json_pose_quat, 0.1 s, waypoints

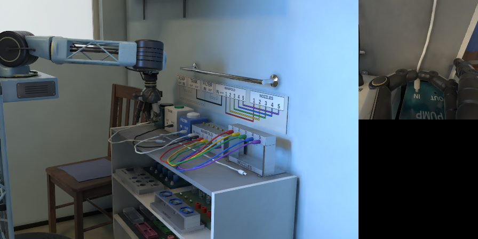R 699 123 39, 0 0 -100, -3 100 0, 0, tips 0 -12 160, 30 95 177, 0 7 162, -30 94 176. Camera -270 -1702 491, 52 83 -21, 85 -53 0
{"arm": {"position": [0.699, 0.123, 0.039], "rotation": [0.002, -0.013, 1.000, -0.001], "gripper": 0.000, "thumb": [0.000, -0.012, 0.160], "index": [0.030, 0.095, 0.177], "middle": [0.000, 0.007, 0.162], "ring": [-0.030, 0.094, 0.176]}}

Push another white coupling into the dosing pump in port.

{"arm": {"position": [0.700, 0.123, 0.038], "thumb": [0.000, 0.008, 0.145], "index": [0.030, 0.093, 0.177], "middle": [0.000, -0.023, 0.136]}}
